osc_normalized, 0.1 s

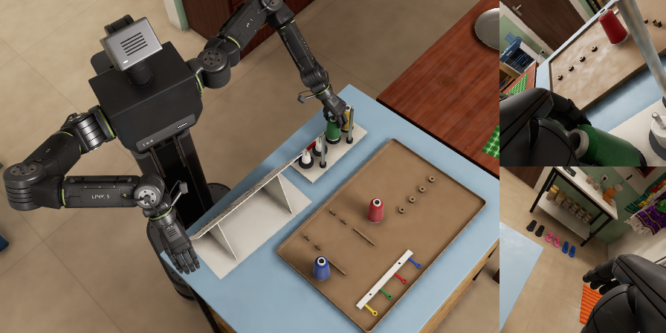R 534 -117 470, 0 0 -100, 100 0 0, 81, tips 13 -10 103, 18 89 104, 3 90 105, -11 90 102, -24 88 86. L 203 559 128, 1 -1 -100, -93 -37 0, 37, tips 12 -13 104, 20 -63 105, 5 -63 105, -9 -35 47, -18 -35 43. Base. Camera 1179 -143 1763, -51 18 -84, 49 86 -11

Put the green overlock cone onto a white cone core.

[0.001, -0.002, 0.000, 0.000, 0.000, 0.000, -1.00, 0.000, 0.000, 0.000, 0.000, 0.000, 0.000, 0.000, 0.000, 0.000, 0.000, 0.000, 0.000, 0.000, 0.000, 0.000, 0.002, 0.000, -0.008, 0.000, 0.000, 0.000, 0.46, 0.000, 0.000, 0.000, 0.000, 0.000, 0.000, 0.000, 0.000, 0.000, 0.000, 0.000, 0.000, 0.000, 0.000, 0.000, 0.000, 0.000, 0.000]
